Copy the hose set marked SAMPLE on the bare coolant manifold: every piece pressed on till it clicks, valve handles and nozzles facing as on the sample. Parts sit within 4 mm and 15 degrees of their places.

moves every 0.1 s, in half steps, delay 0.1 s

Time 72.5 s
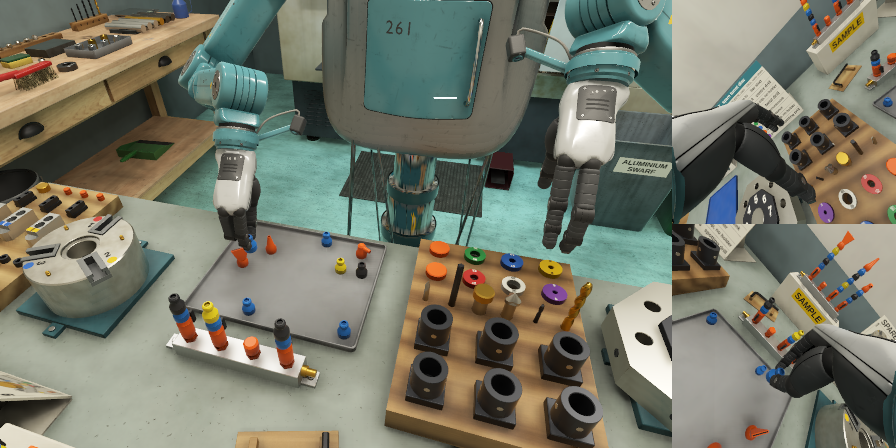C540 R462606359500600500485500401001t515535624i517558626m507544566e432573450 L560576339500600500528500596096t515512623i521394624m504394625e630563376

R472472385
R475478401
R479484419
R485494445
R491502467
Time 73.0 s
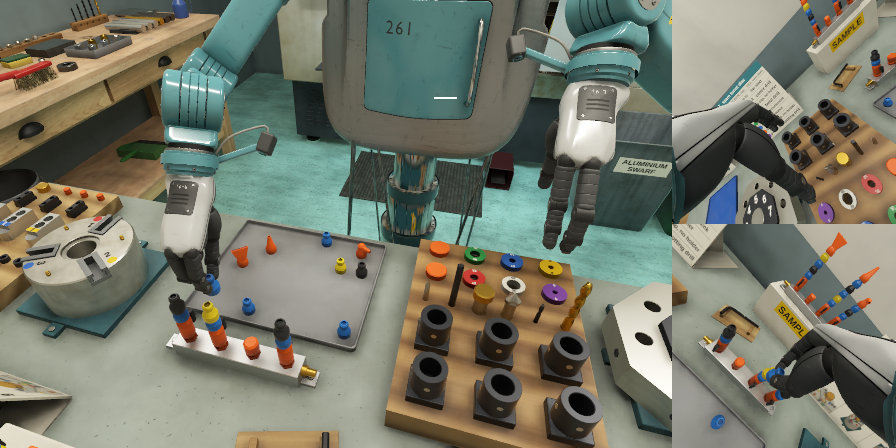C540 R455599333500600501485501401001t515535624i517558626m507544563e438568426 L560576339500600500528500596096t515512623i521394624m504394625e630563376

R495504485
hold
R500500500
hold
R500502500
R500514500
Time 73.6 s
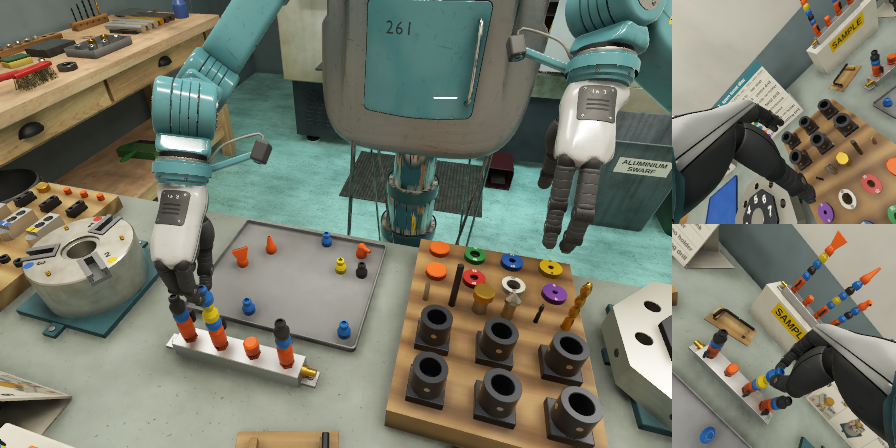C540 R454600330500600500485500401001t515535624i517558626m507544563e439567423 L560576339500600500528500596096t515512623i521394624m504394625e630563376

R501526502
R500530504
R500528504
R498532505
R499544507
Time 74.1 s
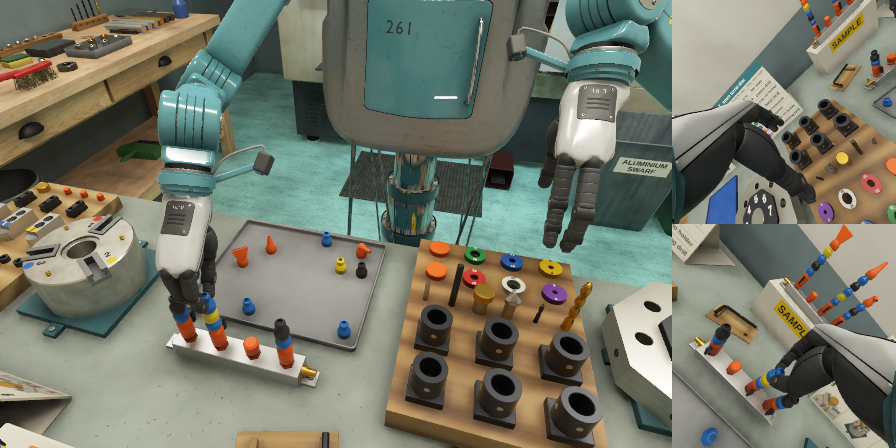C540 R454604330500600498485498401001t515535624i517557625m507544563e440569424 L561576339500600500528500596096t515512623i521394624m504394625e630563376

R497544508t501513496i501487495m500501500
Rt501508498i500492497m500501501
Rt501507499i500493498m500500503
hold
R497538508t501505499i501494499
